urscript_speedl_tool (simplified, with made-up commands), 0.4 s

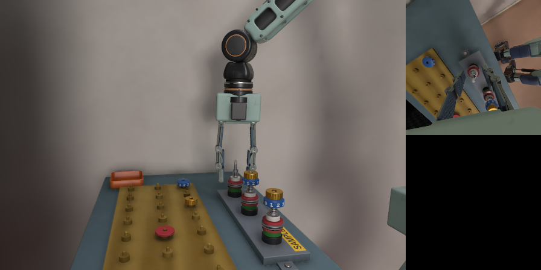R 77 202 679, 0 100 0, 100 0 -6, 50. Base. Camera 1125, 0 17 99, 100 -1 0

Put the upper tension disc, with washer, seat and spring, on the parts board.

speedl(in_tool([0.000, 0.001, 0.012, 0.00, 0.00, 0.00]), a=5)
rq_move(237)
set_base([0.000, 0.000, 0.000])
